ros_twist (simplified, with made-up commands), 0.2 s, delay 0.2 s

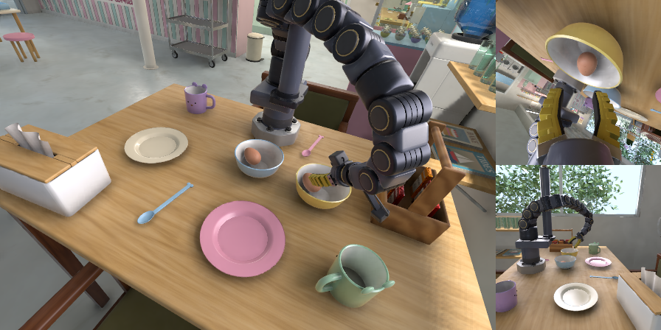R -198 249 108, 40 -65 -65, 57 73 -39, 44. Camera -172 687 450, 27 -71 -66, -90 -42 8

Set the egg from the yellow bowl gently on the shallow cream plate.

twist: {linear: {x: 0.000, y: 0.000, z: 0.000}, angular: {x: 0.00, y: 0.00, z: 0.00}}
gripper: {position: 0.042}
